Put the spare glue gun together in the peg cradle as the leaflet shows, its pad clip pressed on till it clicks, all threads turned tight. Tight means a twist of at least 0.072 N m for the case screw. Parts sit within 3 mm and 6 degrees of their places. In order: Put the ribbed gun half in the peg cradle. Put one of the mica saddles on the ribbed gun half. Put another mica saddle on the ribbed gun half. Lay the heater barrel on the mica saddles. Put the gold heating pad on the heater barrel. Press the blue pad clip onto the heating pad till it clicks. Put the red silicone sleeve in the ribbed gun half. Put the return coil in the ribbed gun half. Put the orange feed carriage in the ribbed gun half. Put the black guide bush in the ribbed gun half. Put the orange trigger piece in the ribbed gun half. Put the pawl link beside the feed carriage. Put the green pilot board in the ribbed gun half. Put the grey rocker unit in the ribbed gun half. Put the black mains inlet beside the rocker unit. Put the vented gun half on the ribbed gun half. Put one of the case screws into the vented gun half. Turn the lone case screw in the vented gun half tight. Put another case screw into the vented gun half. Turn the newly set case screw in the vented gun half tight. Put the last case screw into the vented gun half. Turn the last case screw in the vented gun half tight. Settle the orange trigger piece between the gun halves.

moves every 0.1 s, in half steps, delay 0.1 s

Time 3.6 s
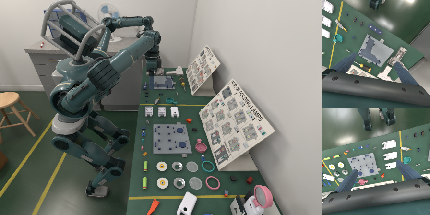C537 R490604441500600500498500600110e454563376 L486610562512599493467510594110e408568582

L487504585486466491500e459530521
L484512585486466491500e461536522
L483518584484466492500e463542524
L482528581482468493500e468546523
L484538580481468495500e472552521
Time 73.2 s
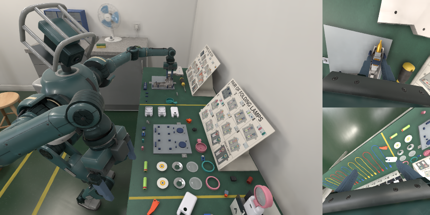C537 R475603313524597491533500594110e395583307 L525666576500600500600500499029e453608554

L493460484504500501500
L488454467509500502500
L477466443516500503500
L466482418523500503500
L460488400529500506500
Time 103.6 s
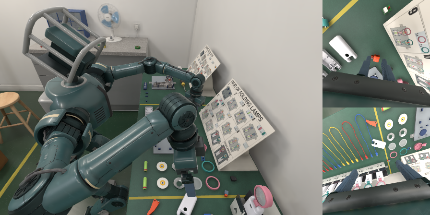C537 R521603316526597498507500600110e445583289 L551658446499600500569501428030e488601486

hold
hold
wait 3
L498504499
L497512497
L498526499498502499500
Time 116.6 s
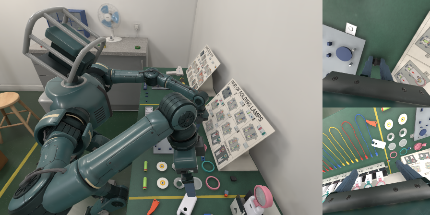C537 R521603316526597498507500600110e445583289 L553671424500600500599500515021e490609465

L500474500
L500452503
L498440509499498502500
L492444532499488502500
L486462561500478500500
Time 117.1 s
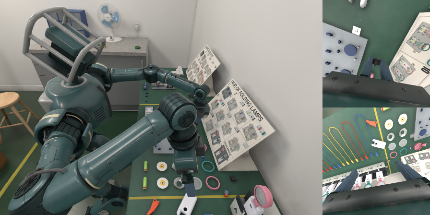C537 R521603316526597498507500600110e445583289 L553660426500600499599501516021e490604466

L479480592500468500500e487470601
L473494612500462500500e477472613
L469500622499458502500
L470500625499456502500
L471500626500456503500
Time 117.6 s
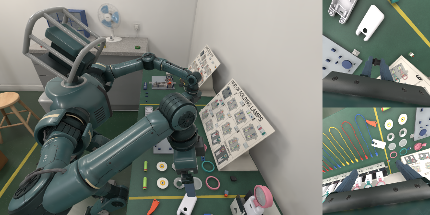C537 R521603316525597498507500600110e445583289 L546657454500600499588500548021e485597493

L470500625502456501500e452492587
L470500625502456501500e447492580
L470500625500456500500e445500576
L470502625500456500500e447506568
L470500625502456501500e446508559
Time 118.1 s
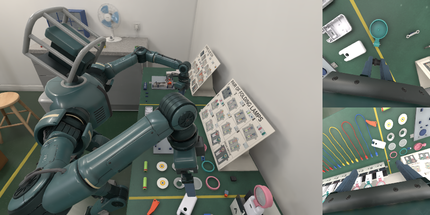C537 R521603316526597498507500600110e445583289 L538657488500600499561500580021e471596517

L470498625502456501500e447508552
L468500627500456500500e449506546
L470500625500456500500
L471500624502456501500
L474500616502460501500
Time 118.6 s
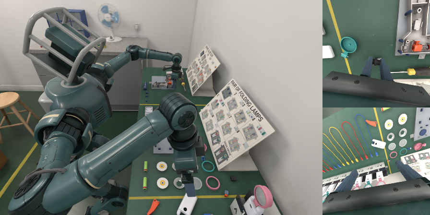C537 R521603316526597498507500600110e445583289 L530657522500600499523501597021e456599531

L475504603500464500500
L482512573500474500500
L490522541502486501500e492502504
L497526516
L500524503
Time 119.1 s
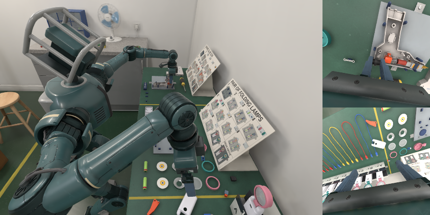C537 R521603316526597498507500600110e445583289 L525660542499600500498500600021e450602536

L500516500
L500506500
hold
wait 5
L500502500
L497504500
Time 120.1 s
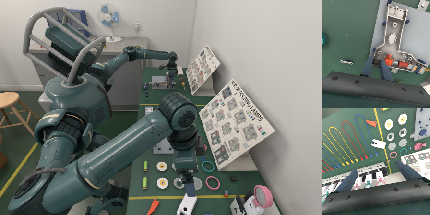C537 R521603316525597498507500600110e445583289 L525663542499600500499500600021e450602536

L497510500
L499518502
L500520500
L500518500
L500510500
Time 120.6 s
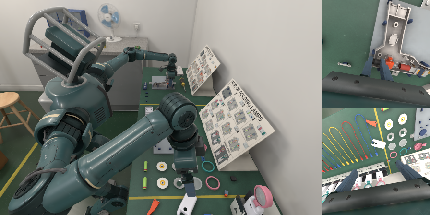C537 R521603316525597498507500600110e445583289 L524666542499600500499500600021e450604536

L500504500
hold
hold
L500500500500500500510
L500500500500500500506
hold
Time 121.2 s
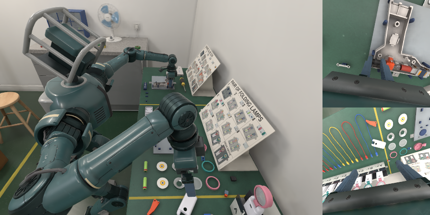C537 R521603316526597498507500600110e445583289 L524667542499600500499500600028e450604536

hold
hold
hold
R494500501503512503460 L500488500
R487500500507528504460 L498474499
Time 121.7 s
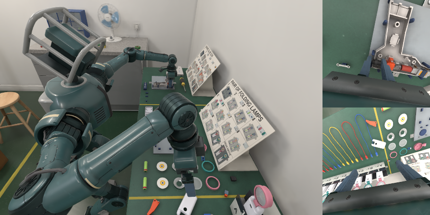C537 R521603316525597498508500600110e445583289 L524667542499600500499500600027e450604536

R476500498512552505460 L492456494498502499500
R466506498516572508460 L480444486498506499500
R458524497518584510460 L454448470500514500500
R457546498518590510460e472520480 L427458453502522501500
R457574498515590510460e469530477 L409468441500528500500
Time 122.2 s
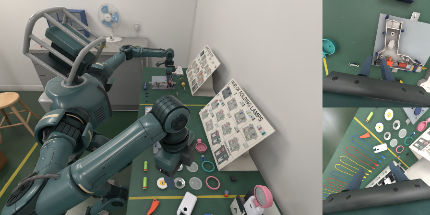C537 R513607316518598498563490577067e442585287 L517655538500600500506500600027e444602539

R457596498514592511463e468544473 L398472432500532500500
R457608498512590510500e469552475 L397474430499532502500
R457610498511590512500 L398472432499532502500
R456610497508592512500 L407478439500528503500
R457608498507592511500 L426482452500522503500
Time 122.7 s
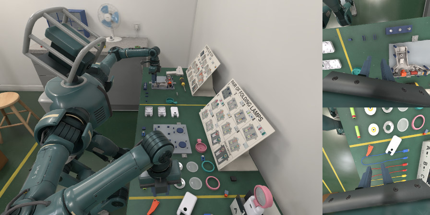C537 R501633315507600499600493501026e434597281 L490647520501600500534499594027e423608545

R464606499504580508500 L456490472499514502500
R472594500501560508500 L482496488
R482570500501536506500 L494500495497502503500
R493542499500516503500
R497520500
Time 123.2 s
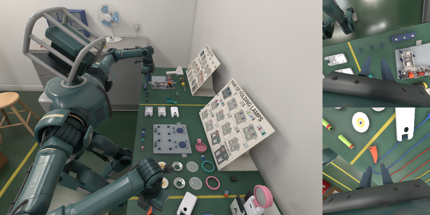C537 R494657315500600500585500448026e428607278 L482645514500600500542500591027e417611546

hold
R500500500501500498500
hold
hold
hold
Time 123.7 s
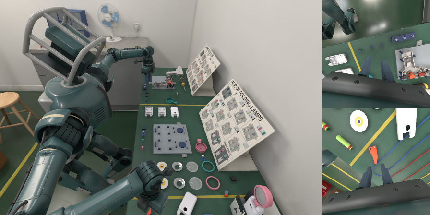C537 R493659315500600500585500447026e427608278 L482645514500600500542500591027e417611546

hold
hold
R500500497
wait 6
R503500505492500506496
R505500509483500512500
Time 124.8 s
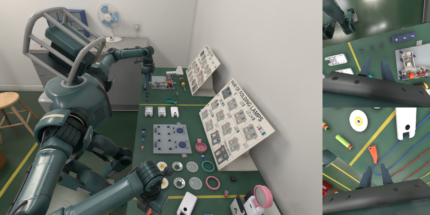C537 R493659314500600500585500447026e427608278 L482645514500600500542500591027e417611546

R508506512469502519500
R508514512463502524500
R504528508468502520500
R497542497480502512500
R492548488491500505500
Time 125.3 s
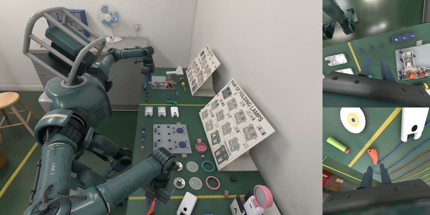C537 R495662317484595475584500446022e446598284 L482645515500600500542500591027e417611546

R490546487e498522496
R495532491e494524492
R497518495
hold
hold
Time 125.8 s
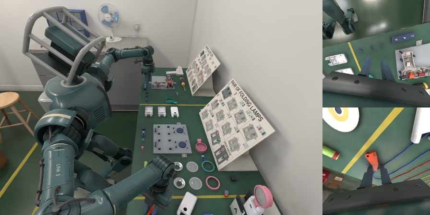C537 R494671315482594471584499446021e447602284 L482645515500600500542500591027e417611546

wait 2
R498508499
R500504500
R502500501
R502498501
R502496501501500498500
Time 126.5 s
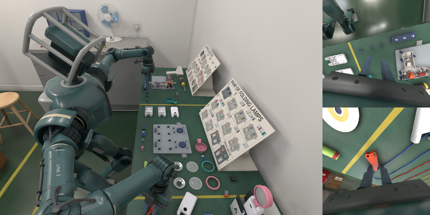C537 R494671315482594471584500446022e447602284 L482645514500600500542500591027e417611546

R502496501501500498478
hold
R500500500
hold
hold
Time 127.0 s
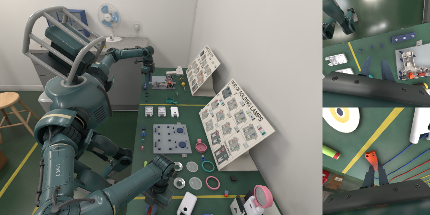C537 R494671315482594472584499446013e447602284 L482645514500600500542500591027e417611546

hold
R500490500
R500474500
R500452503500502500500
R501438508500506500500
R506444534501518496500
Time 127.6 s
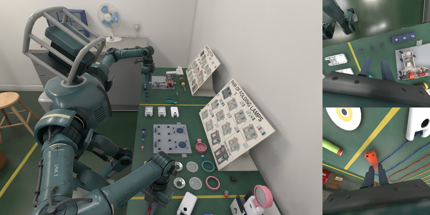C537 R494665315482594472584499445013e446601284 L482645514500600500542500591027e417611546

R510456563504532493500e531468523
R514472597505548491500
R516482619506562489500
R518488629508568491500
R518490629509568492500e559472554
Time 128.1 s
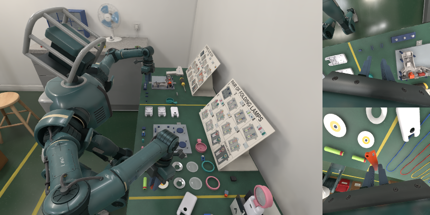C537 R496654335481596481559496420013e456593291 L482645514500600500542500591027e417611546

R514492618508562496500e551474552
R514492600507552498500e542480547
R509494564504534498500
R505498532503518500500
hold
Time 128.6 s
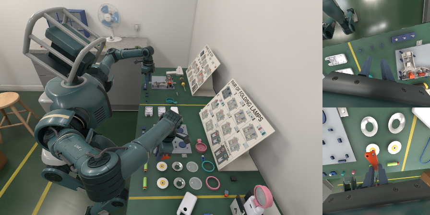C537 R500652363479598497513500401013e468587304 L482645515500600500542500591027e417611546

R502500501501502498500
hold
hold
hold
B501504507
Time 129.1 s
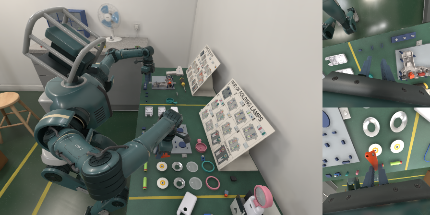C537 R500652365479598499509501400013e469587304 L482645514500600500542500591027e417611546

B502510518
R500500503 B503517531
B504524543
B505529551
B505532557
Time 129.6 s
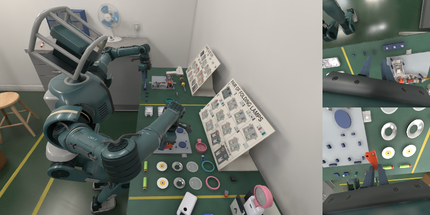C537 R505652380480598497518501402013e478587317 L474645528500600500534500594027e407611554

B505533558
B505533558
B504531555
B504527548
B503521538
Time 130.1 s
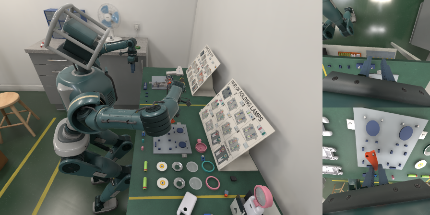C537 R510652421481598492539500408013e498587354 L449645559500600500513500599027e377611569

B503514526
B501507513
B502504508
B505508517
B510516533
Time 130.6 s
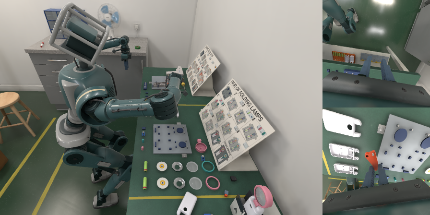C537 R510652438482598491547501412013e504587370 L436645569500600500505500600027e364611574

L499504504500500500500 B515524549
B518529560
B520532567
B519533568
B518531564
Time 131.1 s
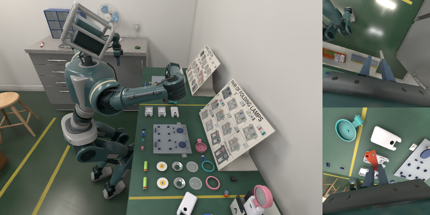C537 R511652473483598488563501422013e517587405 L414645588500600500486500599027e342611579

B516528556
B513522545
B509514530
B504505513
hold
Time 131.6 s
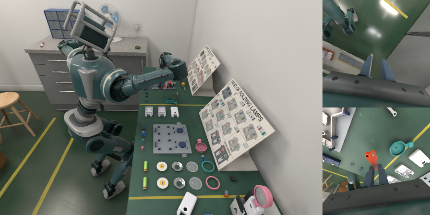C537 R504652509486598484576500435013e524587444 L387646604500600500467500595027e318611581

hold
hold
hold
hold
R500500518500510500500
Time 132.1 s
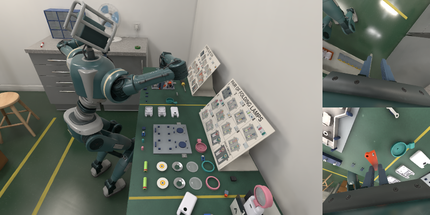C537 R504652509486598485576501436013e524587444 L387645604500600500467500594027e318611581

R501500543502522501500
R505500576502538504500
R506500606501552506500
R506500624499560507500
R507500630498564509500
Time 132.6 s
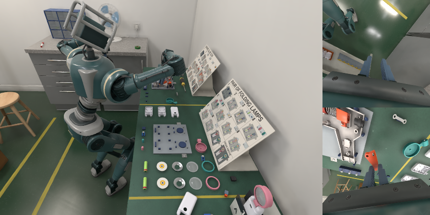C537 R505652528479597491552503414013e523588456 L387645604500600500467500594027e318611581

R508500628497564510500
R506502624494560511500
R504512599495548509500
R501522568498534506500
R503536534500518503500
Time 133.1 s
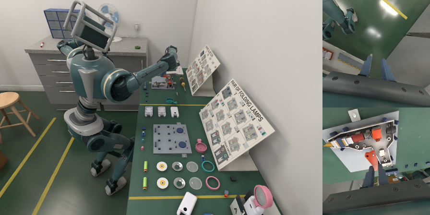C537 R506653559467594500502501400013e514594483 L386645604500600500467500594027e318611581

R501544511
R502534501500502500500
R500516500
R500506500
hold
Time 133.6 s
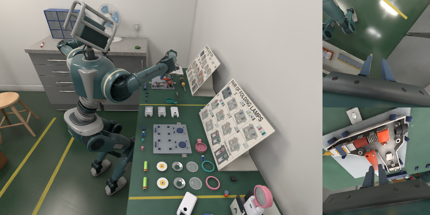C537 R506661562466594502497501400013e513599487 L386645604500600500467500594027e318611581

hold
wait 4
R498500499499498502500
R494502498
R494504498497498500500
R498506499
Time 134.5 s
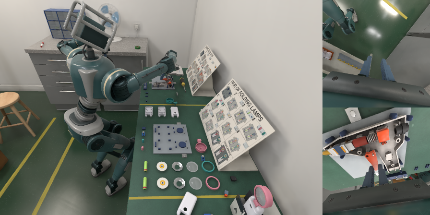C537 R505661562466594501498500400013e512600487 L386645604500600500467500594027e318611581

R500506500
R502506501
hold
R499504502
R497504500
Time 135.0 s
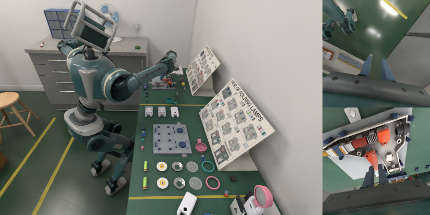C537 R505662562466594500498499400013e512600488 L386645604500600500467500594027e318611581

R498504499
hold
R500502500
R500502500
hold
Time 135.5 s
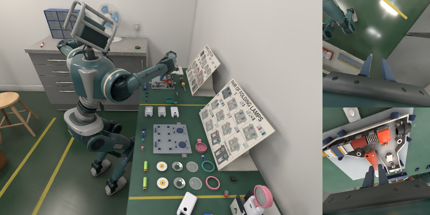C537 R505663562466594500498499400013e512601488 L386645604500600500467500594027e318611581

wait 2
R500502500
hold
R500508500
R500512500
R500510500
R498504499
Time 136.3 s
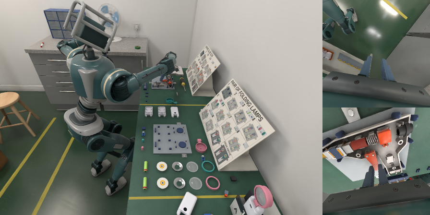C537 R505665562466594500498499400013e512602488 L386645604500600500467500594027e318611581

R498502499
hold
hold
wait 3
R497502500
hold
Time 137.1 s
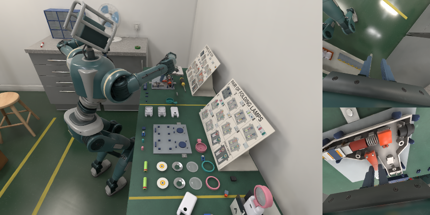C537 R505665561466594500498499400013e512602488 L387645604500600500467500594027e318611581

hold
R498500499500500500510
R498500499500500500505
hold
R500500500
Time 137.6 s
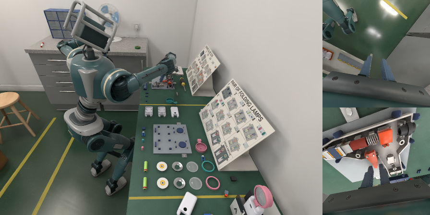C537 R505666561466594500498499400018e513602488 L386645604500600500467500594027e318611581

hold
hold
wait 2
R500488500
R501474498
R509458495498508499500e499470492
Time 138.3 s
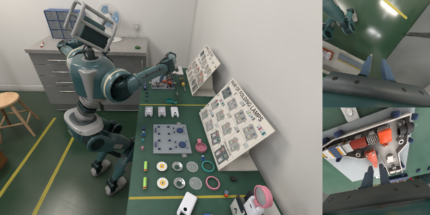C537 R505664561466594500498499400018e512601488 L387645604500600500467500594027e318611581

R519452487494520495503
R541458472486542489500
R560474459481562485500
R568486452481572482500
R562492456483568483500
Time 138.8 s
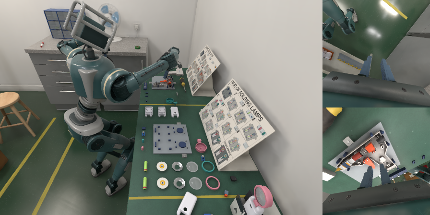C537 R515654554475597501462491408021e514592482 L387645604500600500467500594027e318611581

R543494470489546488500
R524496483495524493500
R509500492497510497500
hold
hold
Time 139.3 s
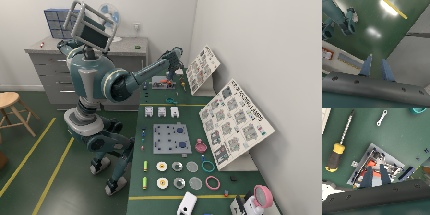C537 R523653549483599500435489425021e516587476 L386645604500600500467500594027e318611581

B500500499
B500504495
B501510487
B501518478
B502524470
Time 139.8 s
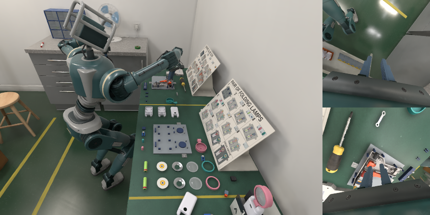C537 R523653547483599501433489427021e514587475 L388645606500600500470500595027e319611584

B503529464
B504532461
B503533460
B503531461
B503529464
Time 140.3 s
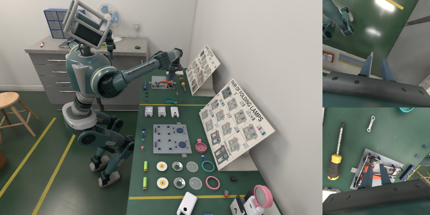C537 R522653543483599503423489437021e504587473 L397645620500600500483500599027e325611606

B503524469
B502518477
B501511486
hold
hold
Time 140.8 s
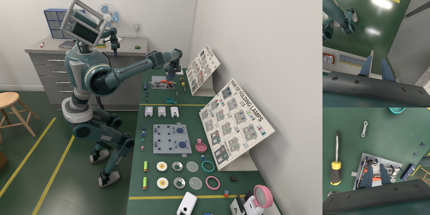C537 R522653540484599504418489444021e496587471 L403645628500600500492500600027e331611623

hold
hold
hold
R509500489497512497500
R520500475494528495500
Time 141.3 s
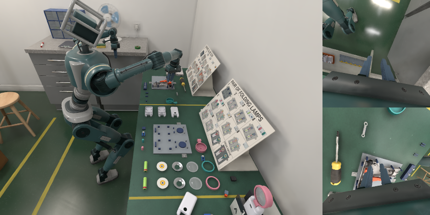C537 R522653539484599504418489444021e496587471 L403645627500600500492500600027e331611623

R538500456492552488500e505494468
R553502442490570484500e504492457
R551504441490572484500
R545506449493564486500
R528518466495542491500
